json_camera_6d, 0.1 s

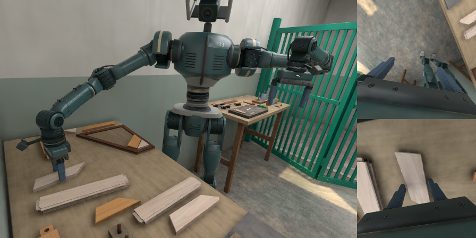R -444 198 679, -9 93 35, -73 -30 61, 58. L 422 -64 716, -9 93 35, -99 -11 5, 110. Base. Camera 487, 9 -93 -35
{"right": {"position": [-0.444, 0.198, 0.679], "rotation": [-0.676, 0.199, -0.710, -0.731, -0.298, 0.613], "gripper": 0.058}, "left": {"position": [0.422, -0.064, 0.716], "rotation": [-0.084, 0.341, -0.936, -0.992, -0.113, 0.048], "gripper": 0.110}, "base": [0.000, 0.000, 0.000]}

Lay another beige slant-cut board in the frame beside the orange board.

{"right": {"position": [-0.444, 0.200, 0.680], "rotation": [-0.674, 0.200, -0.712, -0.734, -0.297, 0.611], "gripper": 0.044}, "left": {"position": [0.422, -0.064, 0.715], "rotation": [-0.084, 0.341, -0.936, -0.992, -0.113, 0.048], "gripper": 0.110}, "base": [0.000, 0.000, 0.000]}
